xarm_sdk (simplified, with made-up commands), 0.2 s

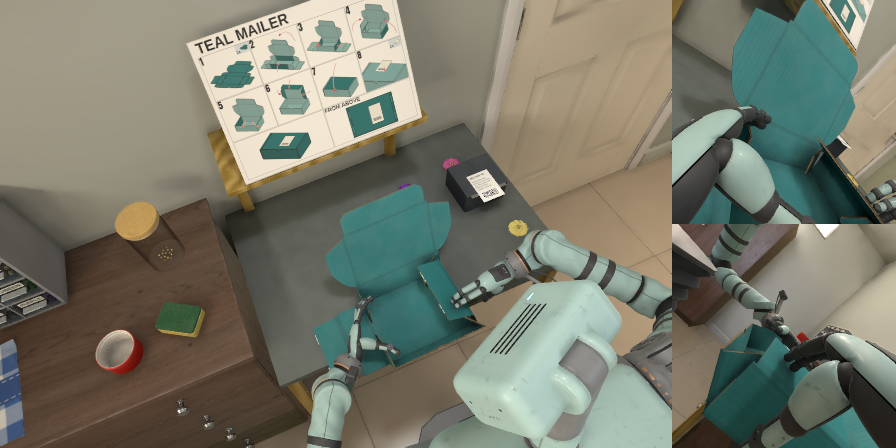R 390 -108 822, -1 54 -84, -1 84 54, 81, tips 13 -11 103, 18 89 104, 4 87 106. L 411 92 843, 2 -100 -8, -100 -2 4, 81, tips 13 30 90, 18 -109 91, 7 -110 91. Base. Camera 41 224 1876, 54 -10 -84, -35 -93 -12
right.set_servo_cartesian([390.1, -107.6, 821.8, 147.0, 0.0, -179.1])
right.set_gripper_position(850)
right.move_thumb(12.7, -11.0, 103.1)
right.move_index(17.8, 88.9, 103.9)
right.move_middle(4.0, 86.8, 105.9)
left.set_servo_cartesian([410.9, 91.6, 842.7, 154.3, -85.0, -63.0])
left.set_gripper_position(850)
left.move_thumb(12.8, 30.2, 90.1)
left.move_index(17.9, -109.2, 90.6)
left.move_middle(7.4, -110.2, 91.3)
base.move(0.0, 0.0, 0.0)

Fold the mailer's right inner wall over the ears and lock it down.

right.set_servo_cartesian([390.4, -107.1, 821.1, 147.2, -0.1, -179.2])
right.move_thumb(12.7, -11.0, 103.4)
right.move_index(17.8, 88.7, 104.0)
right.move_middle(3.0, 87.8, 105.9)
left.set_servo_cartesian([411.5, 92.3, 839.3, 179.7, -85.7, -88.4])
left.set_gripper_position(847)
left.move_thumb(12.1, 30.3, 89.9)
left.move_index(17.6, -109.2, 90.6)
left.move_middle(2.4, -109.2, 92.3)
